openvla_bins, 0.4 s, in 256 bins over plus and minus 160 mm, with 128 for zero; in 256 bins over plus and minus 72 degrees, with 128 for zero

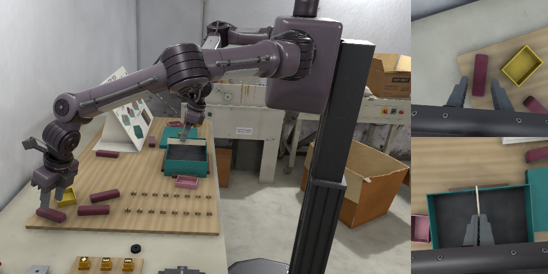R -82 4 1214, -36 86 36, -1 -39 92, 1. L -414 171 880, -33 82 46, 37 -34 87, 38. Base. Camera 592, 6 -92 -38

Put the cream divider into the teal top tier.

129 135 125 128 128 128 1 128 128 129 128 128 128 88 128 128 128
